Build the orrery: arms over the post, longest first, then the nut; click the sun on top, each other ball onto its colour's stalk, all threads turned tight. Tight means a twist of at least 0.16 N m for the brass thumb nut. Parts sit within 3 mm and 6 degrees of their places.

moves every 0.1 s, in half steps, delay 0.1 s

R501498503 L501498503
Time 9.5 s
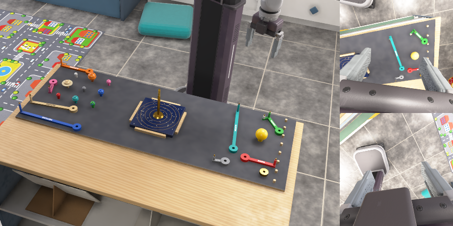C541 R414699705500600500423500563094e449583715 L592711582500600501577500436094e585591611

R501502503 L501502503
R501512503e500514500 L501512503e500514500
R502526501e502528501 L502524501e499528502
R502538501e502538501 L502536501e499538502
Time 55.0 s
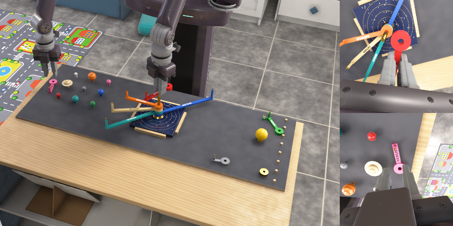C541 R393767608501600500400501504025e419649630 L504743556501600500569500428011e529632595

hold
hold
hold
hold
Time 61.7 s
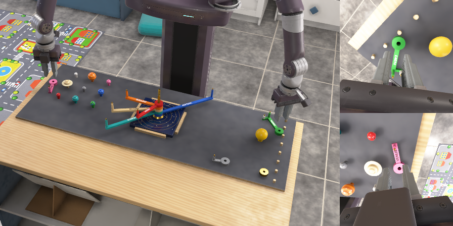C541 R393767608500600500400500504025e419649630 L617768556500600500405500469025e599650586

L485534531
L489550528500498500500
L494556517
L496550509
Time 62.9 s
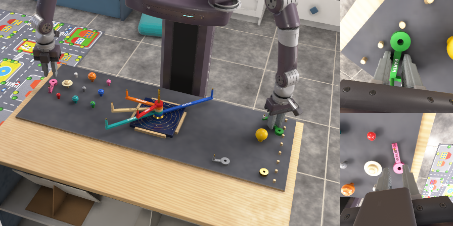C541 R393767608500600500400500504025e419649630 L614783561500600500405500468011e600661585

hold
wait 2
L499476502
L498454504500504500500
L491446505500528500500
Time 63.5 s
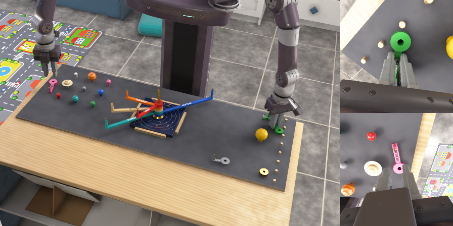C541 R393767607500600500400500504025e419649630 L614780561500600500405500468011e599657586

L480448506502554501500
L464458505502576501500
L451466505500590500500
L445472509500596500500
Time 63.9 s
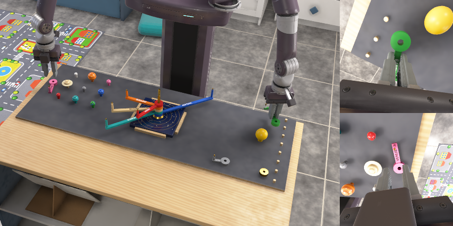C541 R393767608500600500400500504025e419649630 L608770562501600500401501512011e594647587

L444476511502596501500
L442478510501596503500
L440480509501596503500
L440482509500596500500
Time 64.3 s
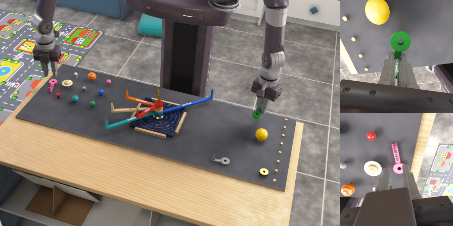C541 R393767608500600500400500504025e419649630 L596765564500600500434500575011e585641587

L442482510500594500500
L442482510502596501500
L440484509501596503500
L440484509499596502500
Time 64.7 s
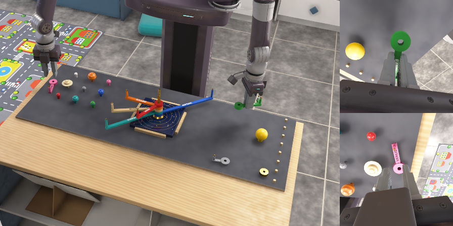C541 R393767608500600500400500504025e419649630 L583761565501600500501500600011e576637587

L440484509500596500500
L440484509502596501500
L442484510502594501500
L442484510499594502500
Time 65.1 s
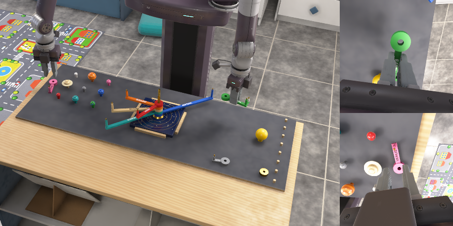C541 R393767608500600500400500504025e419649630 L570758567500600500566500575011e567633589

L440484509499596502500
L442484510500594500500
L442484510500596500500
L442484510502596501500
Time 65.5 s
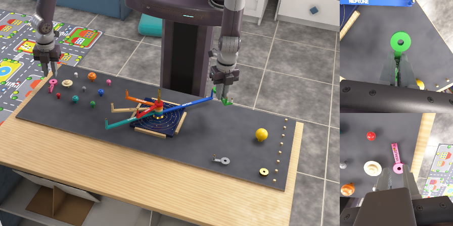C541 R393767608500600500400500504025e419649630 L557755569501600500599500512011e558630591

L440484509502596501500
L440484509500596500500
L442484510500596500500
L442484510502596501500
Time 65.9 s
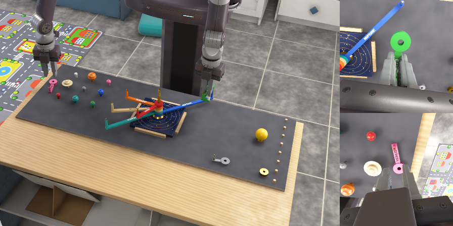C541 R393767608500600500400500504025e419649630 L544751570501600500582499443011e549628594

L443484508501596503500
L443484508499596502500
L442484510499596502500
L442484510500596500500
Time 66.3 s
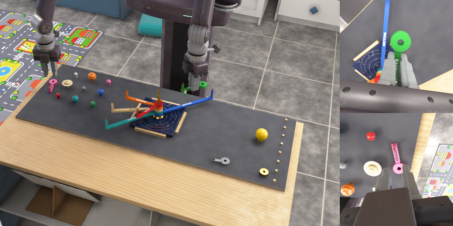C541 R393767608500600500400500504025e419649630 L532748572500600500524500403011e541626598

L440482509500596500500
L443482508500594500500
L444484511502594501500
L447486508501588503500
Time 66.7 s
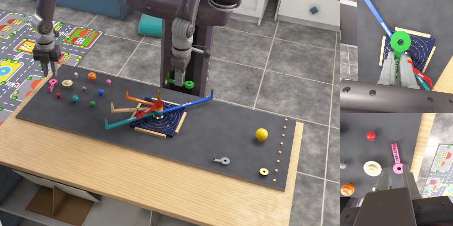C541 R393767608500600500400500504025e419649630 L518745574501600500454500411011e534625602

L456488508499576502500
L475492506499546502500
L493496501
hold
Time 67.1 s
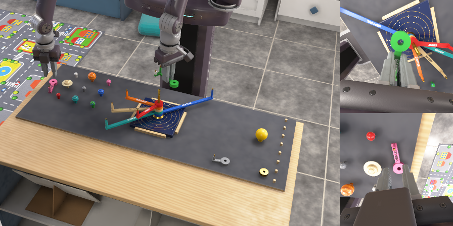C541 R393767608500600500400500504025e419649630 L510743575500600500420500441011e531625603

hold
hold
hold
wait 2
L504498502
